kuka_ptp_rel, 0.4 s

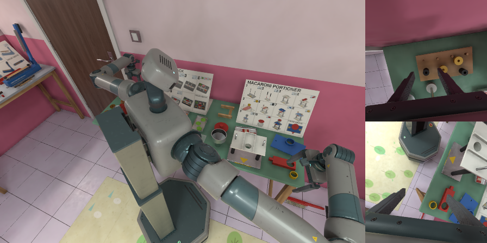R joints 59 77 -58 113 -82 86 -107, 488 -411 143, -3 27 -96, 64 74 19, 128. L joints 112 112 -114 79 82 -84 2, 230 859 57, 0 0 -100, 55 -83 0, 71. Torso joints 701. Base. Camera -127 -495 987, 34 60 -73, 83 -56 -7

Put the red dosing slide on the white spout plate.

R: PTP_REL {A1 11.39, A2 -10.16, A3 -15.67, A4 -4.47, A5 -5.66, A6 -1.48, A7 13.98}
L: PTP_REL {A1 -0.09, A2 0.08, A3 0.19, A4 0.13, A5 -0.03, A6 -0.09, A7 0.03}
